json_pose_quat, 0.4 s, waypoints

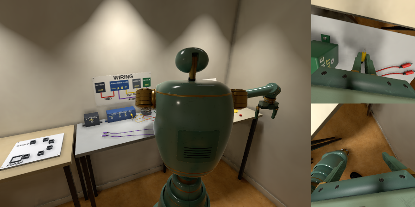R 314 -597 122, 0 0 -100, 0 -100 0, 110. L 573 79 37, 1 0 -100, -93 -37 -1, 11. Base. Camera -709 174 646, 93 1 -38, 1 -100 0
{"right": {"position": [0.314, -0.597, 0.122], "rotation": [0.000, -1.000, 0.000, 0.000], "gripper": 0.110}, "left": {"position": [0.573, 0.079, 0.037], "rotation": [0.002, -0.828, 0.560, -0.005], "gripper": 0.011}, "base": [0.000, 0.000, 0.000]}

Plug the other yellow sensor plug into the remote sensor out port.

{"left": {"position": [0.547, 0.133, 0.073], "rotation": [0.002, -0.939, 0.344, -0.001], "gripper": 0.000}}
